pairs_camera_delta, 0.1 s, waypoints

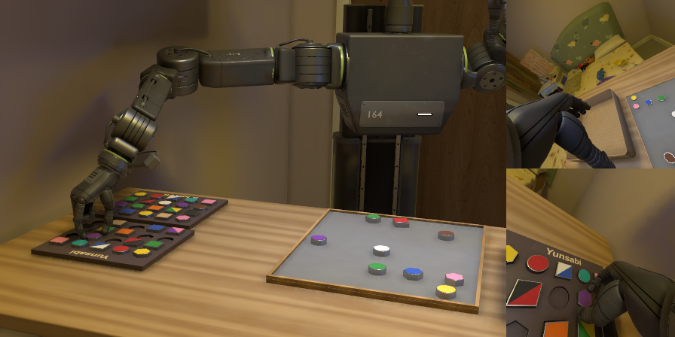R -292 115 1219, -1 97 23, -78 14 -61, 18, tips 13 18 104, 13 61 105, 5 36 59, -8 35 51, -18 34 46. L 422 -216 1125, -1 97 23, -5 -23 97, 81, tips 13 10 103, 18 -89 104, 3 -90 105, -11 -90 102, -24 -88 86. Base. Camera 415, 1 -97 -23

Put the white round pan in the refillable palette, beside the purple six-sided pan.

R: position x=+4 y=-17 z=-4 grip=+3 thumb thumb_x=+0 thumb_y=-3 thumb_z=+0 index index_x=+0 index_y=+3 index_z=+0 middle middle_x=+0 middle_y=+0 middle_z=+3 ring ring_x=+0 ring_y=+0 ring_z=+2 little little_x=+0 little_y=+0 little_z=+2 | L: position x=+1 y=+0 z=+0 rotation rx=-0.1 ry=+0.0 rz=+0.1 | base forward=+0 left=+0 turn_left=+0.0
